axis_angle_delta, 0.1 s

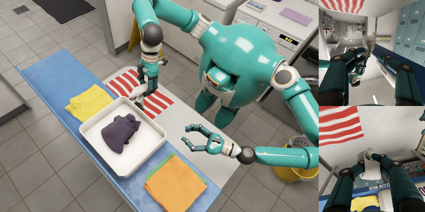R 518 -134 1171, 23 7 -97, 13 99 10, 0, tips 0 -9 146, 12 7 148, -12 9 147. L 497 85 1056, 35 -93 -9, 93 35 0, 30, tips 0 24 146, 12 -23 147, -12 -23 147. Base. Camera 845 239 1809, -41 -37 -83, -70 72 2

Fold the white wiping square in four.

right position: -0.5 1.9 1.6; rotation: 0.07 0.22 0.97 2.5; thumb: 0.0 1.8 -0.9; index: 0.0 -1.6 -0.7; middle: 0.0 -1.3 -0.6
left position: 0.0 0.0 0.0; gripper: 3.0; thumb: 0.0 0.0 0.0; index: 0.0 0.0 0.0; middle: 0.0 0.0 0.0
base: 0.0 0.0 0.0
